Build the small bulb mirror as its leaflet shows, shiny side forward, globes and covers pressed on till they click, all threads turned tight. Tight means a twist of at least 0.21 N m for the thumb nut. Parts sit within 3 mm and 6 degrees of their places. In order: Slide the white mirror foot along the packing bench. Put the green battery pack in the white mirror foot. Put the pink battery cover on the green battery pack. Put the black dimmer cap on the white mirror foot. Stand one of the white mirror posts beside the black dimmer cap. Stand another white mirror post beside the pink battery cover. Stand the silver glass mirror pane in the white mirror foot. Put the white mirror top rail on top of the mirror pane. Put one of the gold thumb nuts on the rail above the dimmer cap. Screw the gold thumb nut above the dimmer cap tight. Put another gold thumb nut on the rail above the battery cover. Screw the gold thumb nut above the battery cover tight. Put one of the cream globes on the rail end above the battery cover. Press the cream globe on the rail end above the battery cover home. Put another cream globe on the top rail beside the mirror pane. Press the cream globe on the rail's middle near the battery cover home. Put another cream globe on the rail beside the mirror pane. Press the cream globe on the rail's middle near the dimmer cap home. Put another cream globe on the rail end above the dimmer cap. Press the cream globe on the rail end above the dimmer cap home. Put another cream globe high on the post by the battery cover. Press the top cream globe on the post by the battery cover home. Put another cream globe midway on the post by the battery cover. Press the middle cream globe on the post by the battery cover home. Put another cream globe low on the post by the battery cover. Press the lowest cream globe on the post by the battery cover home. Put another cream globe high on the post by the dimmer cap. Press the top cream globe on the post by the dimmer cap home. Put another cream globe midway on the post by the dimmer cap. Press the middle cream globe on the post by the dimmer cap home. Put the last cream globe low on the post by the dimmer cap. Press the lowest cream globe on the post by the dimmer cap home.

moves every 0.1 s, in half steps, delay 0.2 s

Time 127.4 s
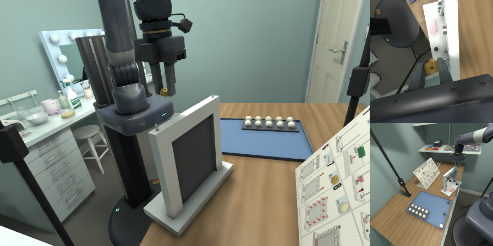C525 R485532367497600507584506445026e448444433

R492506421492510497500
R502510441495504498500
R504508468496502500500
R502502488
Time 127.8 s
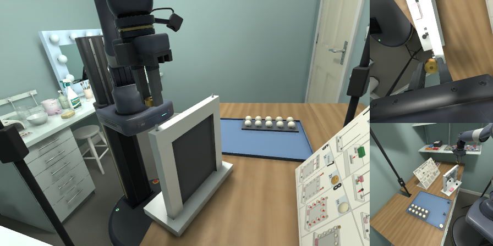C525 R480532348500600503578501438026e449450422

hold
hold
hold
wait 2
R502500504
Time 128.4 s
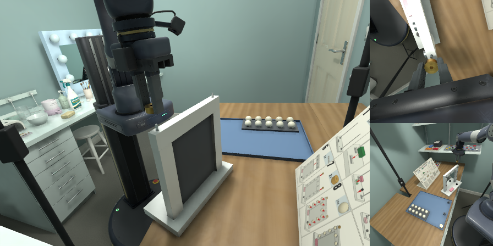C525 R481533343500600501578500437026e450452419

hold
R501498502
hold
hold
R498518501
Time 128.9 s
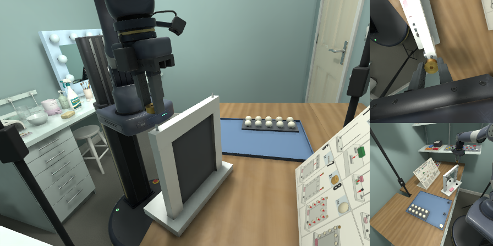C525 R482533343500600501578500437026e450452419

R498536501
R500538500
R500528500
R499514503
